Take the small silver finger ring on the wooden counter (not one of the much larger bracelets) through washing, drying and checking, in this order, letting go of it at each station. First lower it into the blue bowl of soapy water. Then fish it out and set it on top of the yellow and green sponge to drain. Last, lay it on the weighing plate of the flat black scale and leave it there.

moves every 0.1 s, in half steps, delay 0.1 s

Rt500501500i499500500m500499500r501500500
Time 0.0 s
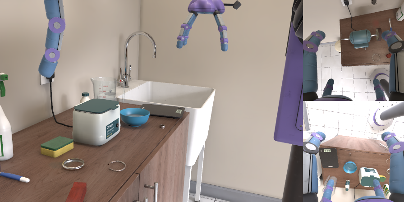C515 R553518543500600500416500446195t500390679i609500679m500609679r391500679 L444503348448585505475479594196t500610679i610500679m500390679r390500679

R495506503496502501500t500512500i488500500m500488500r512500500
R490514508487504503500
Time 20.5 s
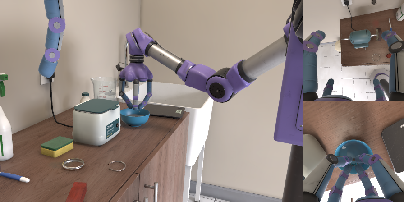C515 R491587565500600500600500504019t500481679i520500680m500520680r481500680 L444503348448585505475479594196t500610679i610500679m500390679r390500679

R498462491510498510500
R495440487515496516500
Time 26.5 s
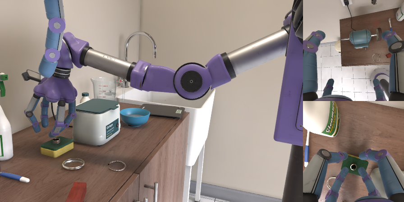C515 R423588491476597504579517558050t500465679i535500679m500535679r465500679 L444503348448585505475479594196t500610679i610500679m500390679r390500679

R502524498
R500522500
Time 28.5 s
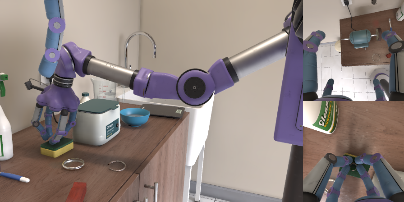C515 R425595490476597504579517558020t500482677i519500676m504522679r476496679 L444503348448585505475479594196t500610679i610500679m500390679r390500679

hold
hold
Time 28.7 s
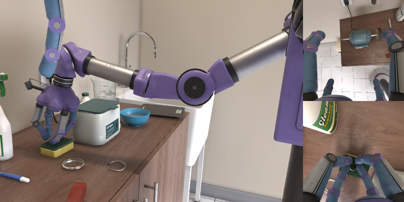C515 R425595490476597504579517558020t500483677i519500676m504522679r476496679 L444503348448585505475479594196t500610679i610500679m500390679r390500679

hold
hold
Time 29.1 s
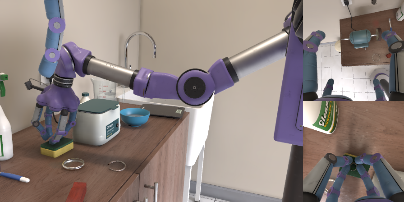C515 R425595490476597504579517558020t500483677i519500676m504522679r476496679 L444503348448585505475479594196t500610679i610500679m500390679r390500679

R500460500
R500434500
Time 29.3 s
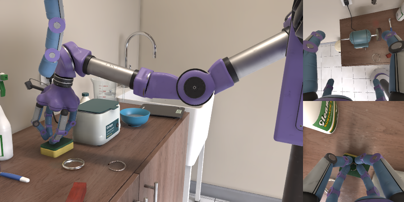C515 R425594490477597504579517558020t500483677i519500676m504523679r476496679 L444503348448585505475479594196t500610679i610500679m500390679r390500679

R500418500
R498408500
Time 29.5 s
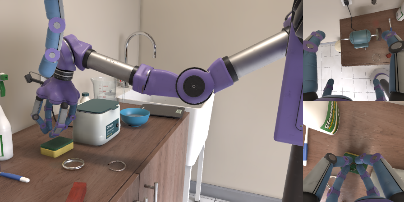C515 R425587490476597504579517558020t500483677i518500676m504523679r476496679 L444503348448585505475479594196t500610679i610500679m500390679r390500679

R502408502
R511416515
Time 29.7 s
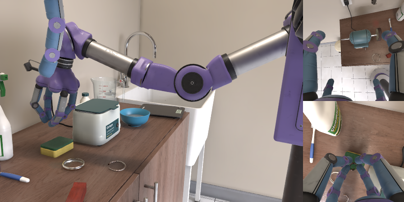C515 R425578490476597504579517558020t500483677i518500676m504522679r476496679 L444503348448585505475479594196t500610679i610500679m500390679r390500679

R523428532500504500500
R539454554500514500500
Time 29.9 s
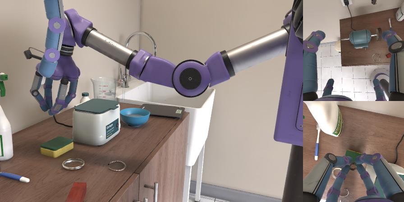C515 R426569491476597504579517558020t500483677i518500676m504522679r476496679 L444503348448585505475479594196t500610679i610500679m500390679r390500679

R553480572502526500500
R563496584502530498500
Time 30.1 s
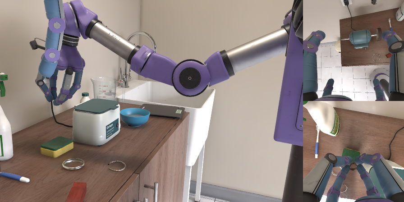C515 R430563496475597505582518555020t500483677i518500676m504522679r476496679 L444503348448585506475479594196t500610679i610500679m500390679r390500679

R566500589502528498500
R567502593502528500500
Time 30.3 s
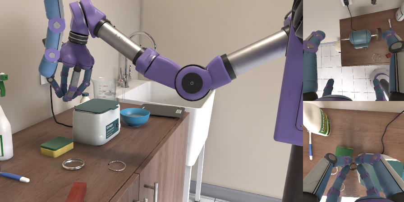C515 R434562503475597508586518548020t500483677i518500676m504522679r476496679 L444503349448585506475479594196t500610679i610500679m500390679r390500679

R569502594502528500500
R569502592502528498500
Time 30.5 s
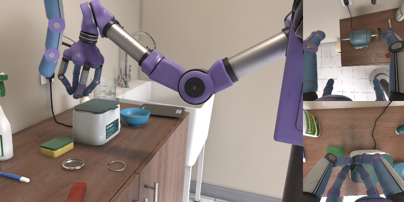C515 R443562515476596512591518537020t500483677i518500676m504522679r476496679 L444503349448585506475478594196t500610679i610500679m500390679r390500679

R567500591502528498500
R567500591502528500500
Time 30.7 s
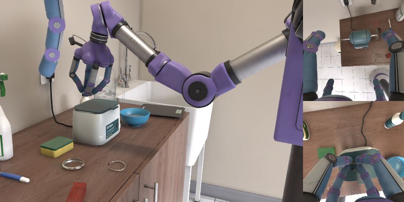C515 R451562525477596515594518528020t500483677i518500676m504522679r476496679 L444503349448585506475478594196t500610679i610500679m500390679r390500679

R567500591502528500500
R567502591502528500500
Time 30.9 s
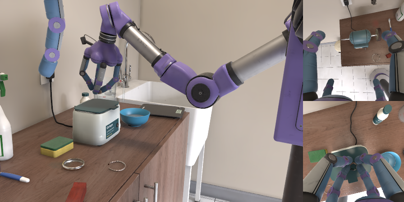C515 R456562532478596517596518520020t500483677i518500676m504522679r476496679 L444503349448585506475478594196t500610679i610500679m500390679r390500679

R567500591502526500500
R567500591502526500500
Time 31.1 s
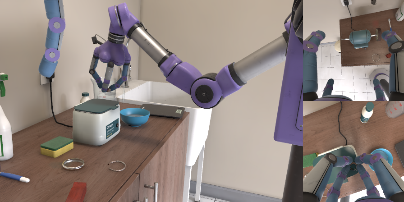C515 R463562542479596520598519510020t500483677i518500676m504522679r476496679 L444503349448585506475478594196t500610679i610500679m500390679r390500679

R568500589502528500500
R567500591502528500500
